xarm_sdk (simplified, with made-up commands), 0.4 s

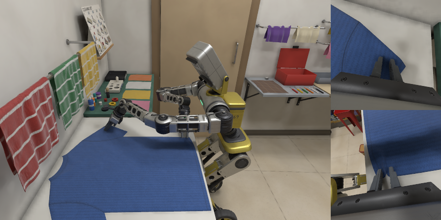R 214 96 797, 2 62 -78, 100 -2 0, 19. L 685 0 799, 62 -1 -79, -2 -100 0, 20. Base. Camera 398 1110 1526, -6 -88 -48, -100 5 2
right.set_servo_cartesian([214.1, 96.1, 797.3, 179.7, -38.3, 89.2])
right.set_gripper_position(148)
left.set_servo_cartesian([685.4, 0.0, 799.3, -180.0, -38.2, -1.4])
left.set_gripper_position(155)
base.move(0.0, 0.0, 0.0)

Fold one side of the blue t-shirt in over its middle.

right.set_servo_cartesian([221.5, 96.1, 793.2, 179.8, -37.8, 89.2])
right.set_gripper_position(56)
left.set_servo_cartesian([687.8, 6.9, 797.3, -180.3, -37.9, -1.2])
left.set_gripper_position(54)
